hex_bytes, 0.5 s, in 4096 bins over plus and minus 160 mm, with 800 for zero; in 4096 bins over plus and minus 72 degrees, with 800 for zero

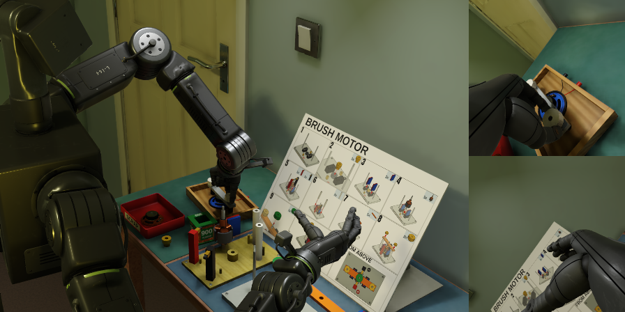R 167 634 1019, -2 -16 99, 100 -1 2, 81, tips 13 -10 103, 18 89 104, 3 90 105, -11 90 102, -24 88 86. L -9 826 1413, 0 100 1, 27 1 -96, 11, tips 13 -23 104, 13 -55 105, 5 -37 53, -9 -36 47, -18 -35 43. Base. Camera 884, 0 45 89, 100 0 0

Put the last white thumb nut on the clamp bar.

8008008008008008000008008008008008008008008008008008008008008008008058028097F780AC76FF4800800800800800800800800800800800800800800800800800800
